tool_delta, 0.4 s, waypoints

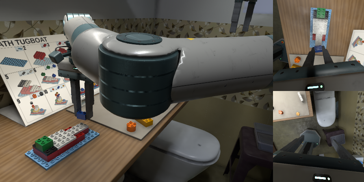R 470 63 955, 0 100 0, 73 0 68, 128. L -151 313 566, 0 100 0, -94 0 34, 31. Camera 385, 2 38 93, 100 -5 0

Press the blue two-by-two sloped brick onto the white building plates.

R500500500500500500500 L515502512500501526469
